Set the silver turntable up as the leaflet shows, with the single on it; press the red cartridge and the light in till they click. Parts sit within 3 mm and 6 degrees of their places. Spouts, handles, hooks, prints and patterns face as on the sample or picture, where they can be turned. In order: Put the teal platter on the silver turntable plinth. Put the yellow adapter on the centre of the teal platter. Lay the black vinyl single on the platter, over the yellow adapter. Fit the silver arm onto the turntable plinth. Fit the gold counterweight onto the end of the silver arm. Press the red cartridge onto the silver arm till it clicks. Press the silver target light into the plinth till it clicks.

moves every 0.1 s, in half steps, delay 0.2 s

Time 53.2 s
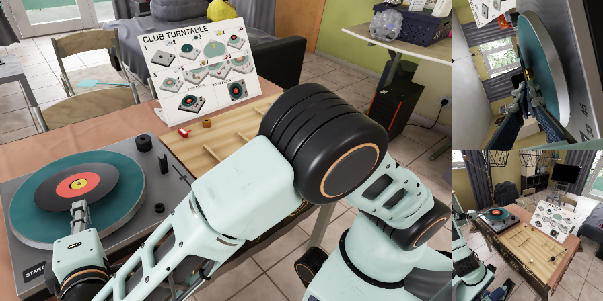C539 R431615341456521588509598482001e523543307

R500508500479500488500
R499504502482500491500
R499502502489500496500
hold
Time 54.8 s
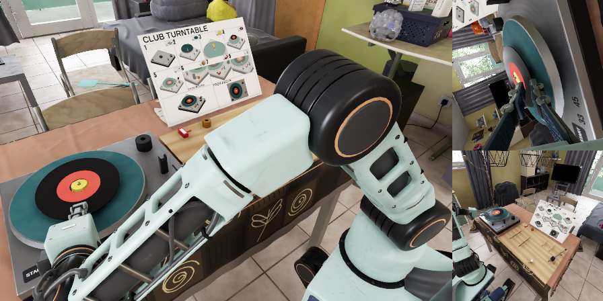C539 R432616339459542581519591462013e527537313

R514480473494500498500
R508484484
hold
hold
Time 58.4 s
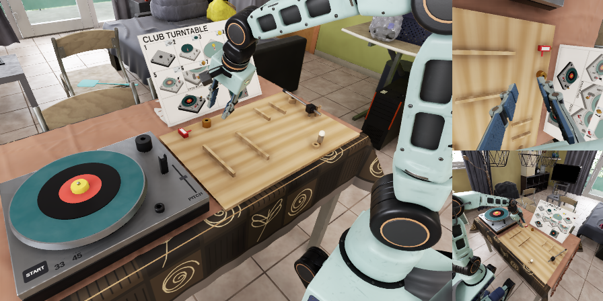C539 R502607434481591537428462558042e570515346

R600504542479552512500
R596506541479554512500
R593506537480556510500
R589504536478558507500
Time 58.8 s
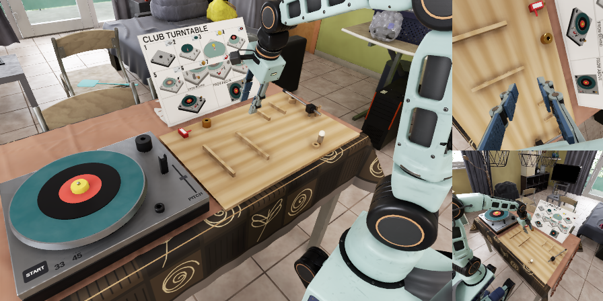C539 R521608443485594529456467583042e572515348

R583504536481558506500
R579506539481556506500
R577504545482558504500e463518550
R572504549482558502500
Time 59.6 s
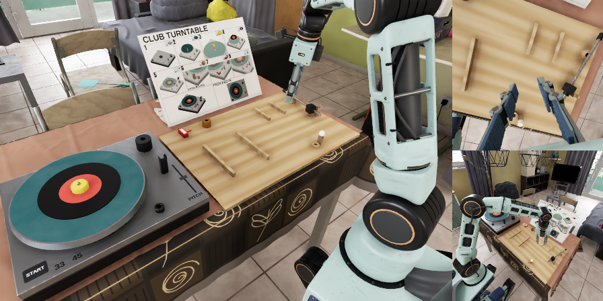C539 R556610462494599509541494591042e561522367

R561504567487558495500
R560506568487558495500
R558516563489556496500
R549526552491546495500
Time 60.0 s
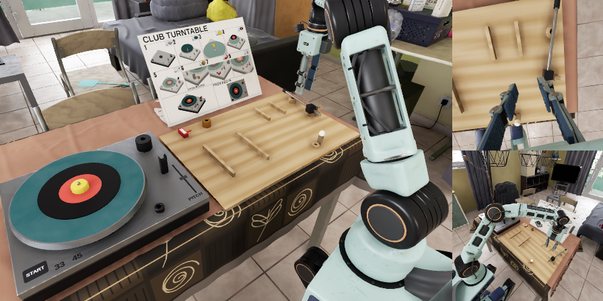C539 R569611477499600499577501564042e557534387

R530538530495528496500
R512542508499512497500
R502526501
R500508500
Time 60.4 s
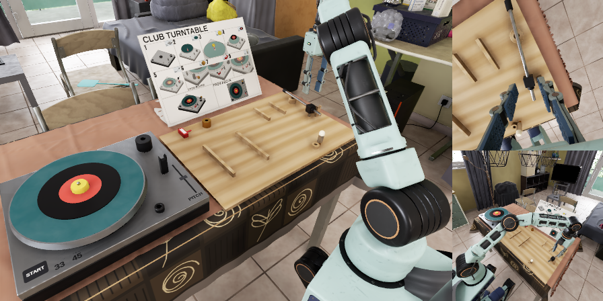C539 R578617486501600492592502540042e561548404

hold
hold
R499522497501500498500
R498542495
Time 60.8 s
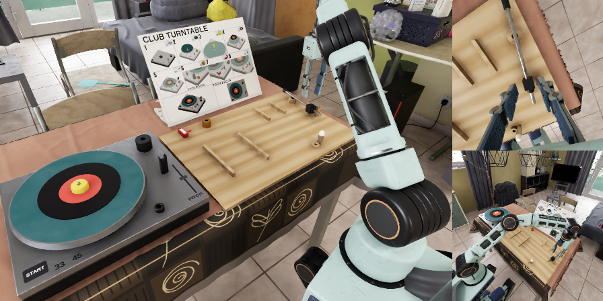C539 R578620486501600493592502539042e560548404

R498554495501500498500
R501550496
R501540498501500498500
R500528500
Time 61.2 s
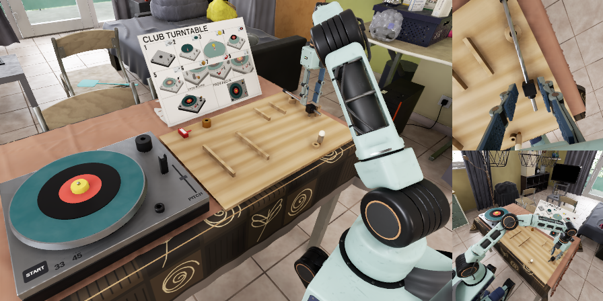C539 R578629485502600493592501539042e558549404

R500514500
R500504500
hold
R500500500500500500460
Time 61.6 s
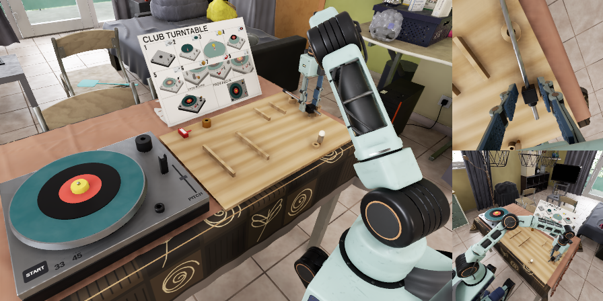C539 R578634484503600493592500539042e557550404

R502500501500500500460
R500500500500500500460
R500500500
hold
hold
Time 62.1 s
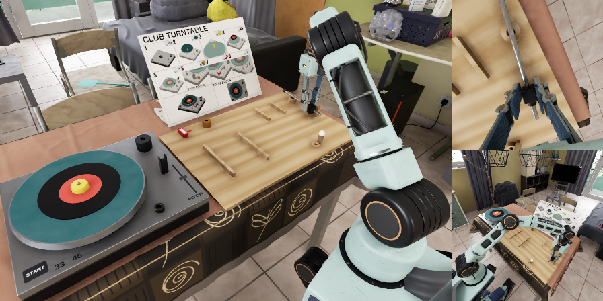C539 R578634484503600493592500539026e557550404

hold
hold
R500482500
R498460499
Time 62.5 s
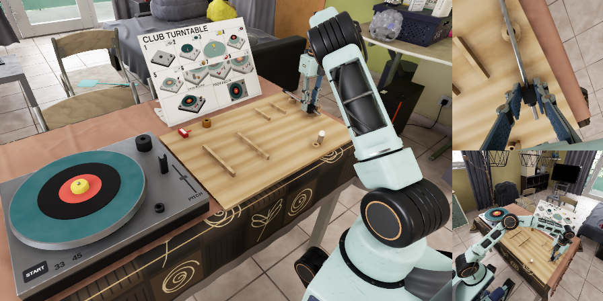C539 R578634484503600493592500539025e557550404

R495432496500496500500
R486422491499488502500
R459434477499470502500
R432460463499452504500
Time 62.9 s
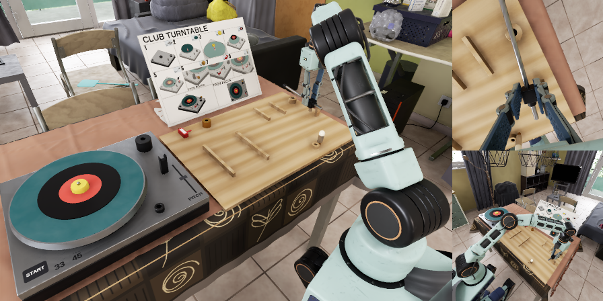C539 R578626484503600493591500540025e558548403

R418478456499444504500
R420484456499442504500
R418486456499440504500
R419486454501442504500
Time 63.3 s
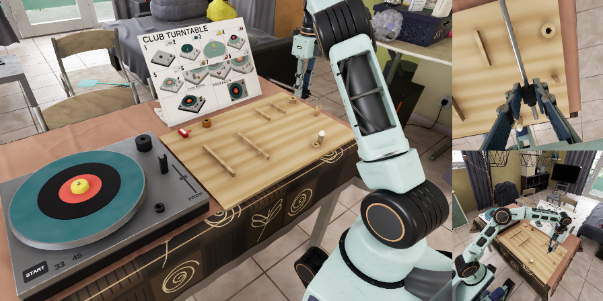C539 R565615477503600494575502567025e555540394

R419486454499442504500
R418484456499442504500
R418484456499442504500
R421484455499442504500
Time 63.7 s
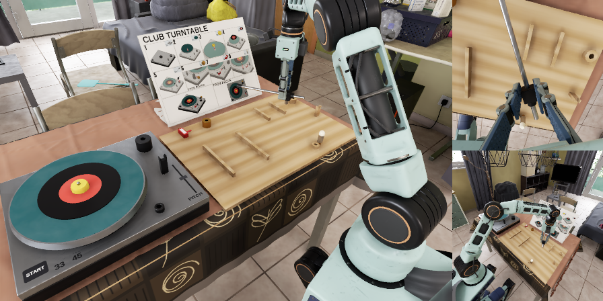C539 R547612467503600495538503592025e551533383

R420484456499442504500
R418486456499442504500
R418486456501442503500
R420486456501442503500
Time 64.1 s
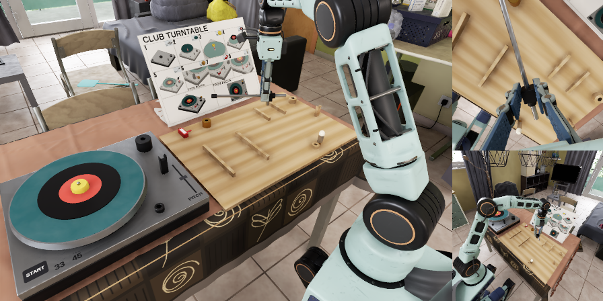C539 R530609458502600496494504600025e550529376

R421484455499442504500
R418484456499442504500
R418486456499442502500
R418486456501442503500
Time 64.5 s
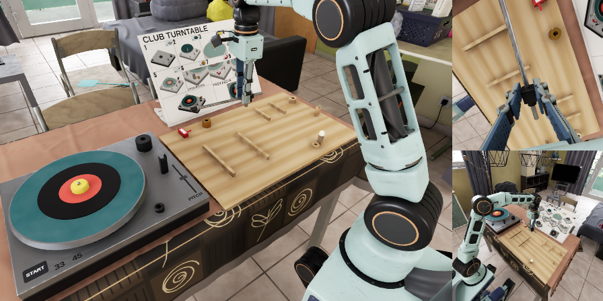C539 R510605446502600497447504584025e547527370

R419486454501442504500
R421484455499442502500
R420486456499442502500
R417486458499442502500
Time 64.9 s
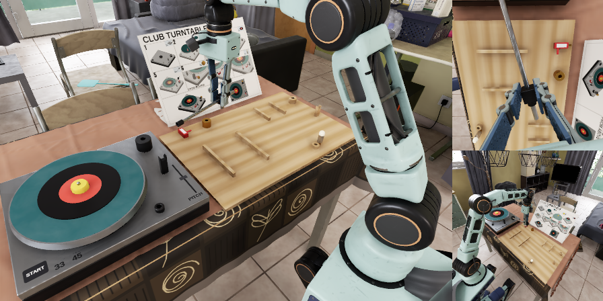C539 R494603438501600498418502558025e545528368

R420484456501442503500
R421486455501442503500
R421484455501442503500
R416486455499442502500
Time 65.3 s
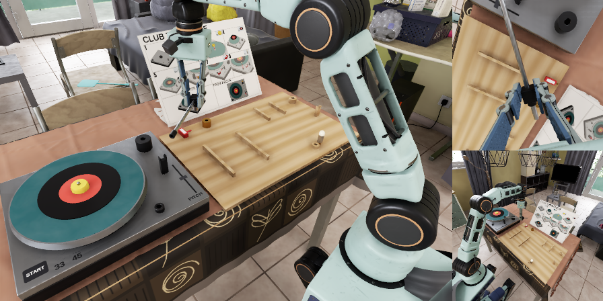C539 R476599428501600499401501516025e539531367

R418486456499442502500
R418488456501442503500
R424494458502446501500
R432504463502450501500
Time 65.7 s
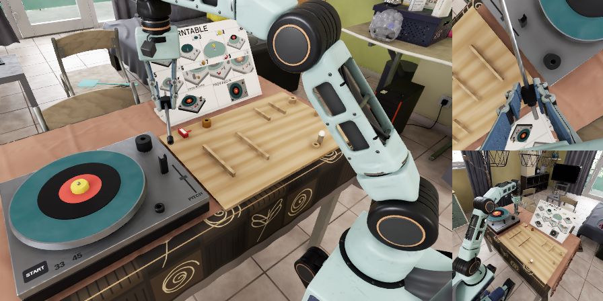C539 R457596417500600499406500467025e527540368

R459524477499470502500
R487536489499490502500
R499528497
hold
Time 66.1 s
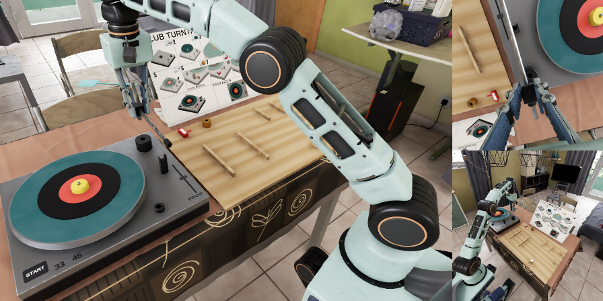C539 R445598410500600500419500441025e520547369

hold
R502498501500500500500
R502500501
R503508499
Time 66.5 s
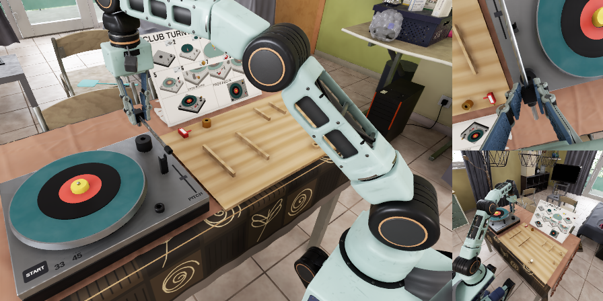C539 R445601410500600500419500441025e521545368

R504524495
R505536493499502497500
R504536495
R501532498
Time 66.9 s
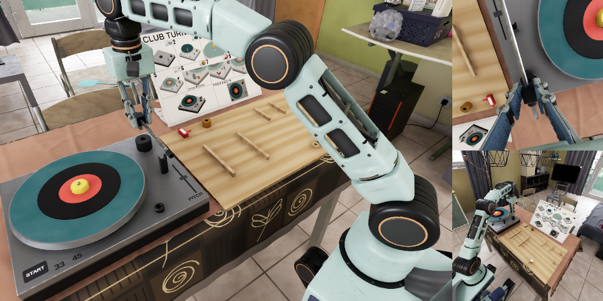C539 R446605409500600500419500441025e522544367

R501522498
R501518498
R500518500
R500520500
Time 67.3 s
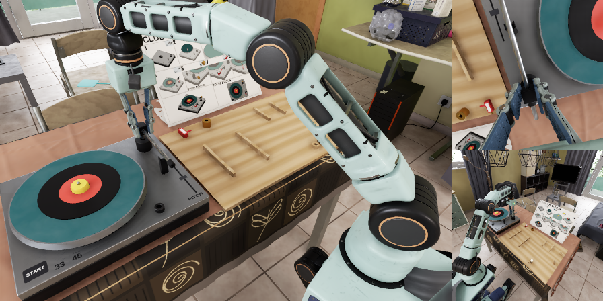C539 R446611409501600499419500441025e523543367

R502520501
R502514501
hold
hold
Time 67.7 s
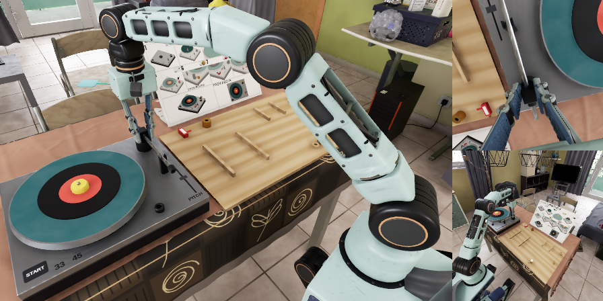C539 R446615409500600499419500441025e523543367

hold
R502502501500500500517
hold
hold
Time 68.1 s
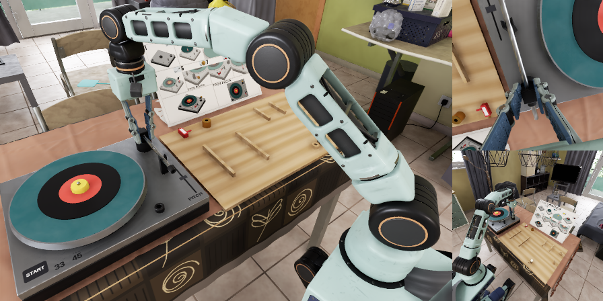C539 R446616409501600499419500441027e523544367

R498498499502500501500
hold
R500500500
hold
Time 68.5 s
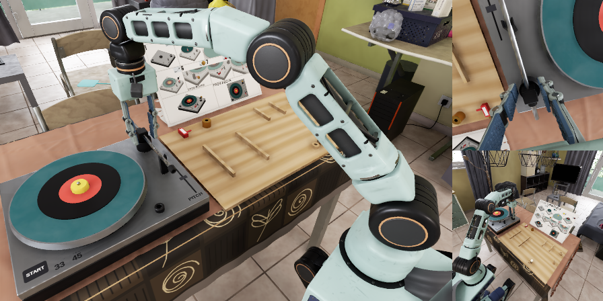C539 R446616409500600499419500441042e523543367

hold
R500478500
R501454503501498498500
R507438511504488495500
R513436522508474490514
R521450531510462484500
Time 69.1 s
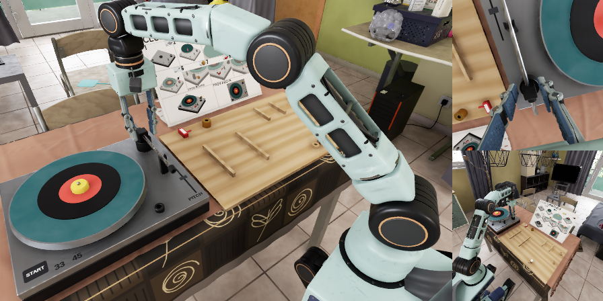C539 R446609409501600500420501440042e522544367

R525470537512454479500
R526492539511450474500
R527502537511450474500
R528512540509452474500
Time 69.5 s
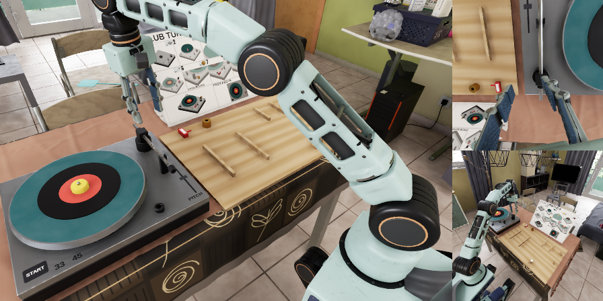C539 R450600415510599508439513422056e519549369

R528514540508454473500
R526520541506452470500
R526518539504454470500
R526520539503454469500
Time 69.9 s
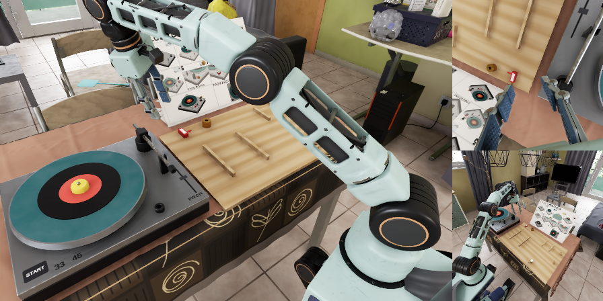C539 R457602425526594523480528406056e515553369

R526522539503454467500
R526522539502458465500
R526524539500458464500
R526532539498458463500
